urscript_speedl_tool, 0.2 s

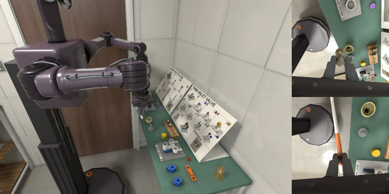R -31 525 726, -9 100 0, 94 8 33, 9. L -22 474 980, 2 96 -29, 98 -8 -19, 19. Base. Camera 701, 0 49 87, 100 0 0

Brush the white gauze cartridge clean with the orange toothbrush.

speedl(in_tool([-0.005, -0.017, 0.002, 0.03, -0.08, 0.12]), a=5) # right
rq_move(255) # right
speedl(in_tool([-0.241, -0.008, 0.022, -0.11, -0.24, 0.62]), a=5) # left
rq_move(254) # left
set_base([0.000, 0.000, 0.00])
